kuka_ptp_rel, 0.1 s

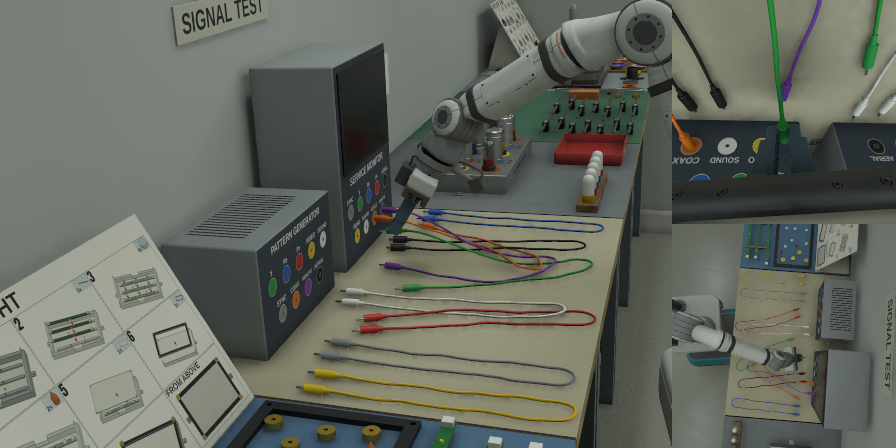R joints 26 18 104 26 32 -46, 618 -210 84, 52 1 -86, -2 100 0, 11. Torso joints 259. Camera 380 1316 631, 21 -92 -33, -98 -20 -7

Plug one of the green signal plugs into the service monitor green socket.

PTP_REL {A1 0.60, A2 0.93, A3 -2.50, A4 -1.58, A5 0.81, A6 3.46}
GRIP(0.0)
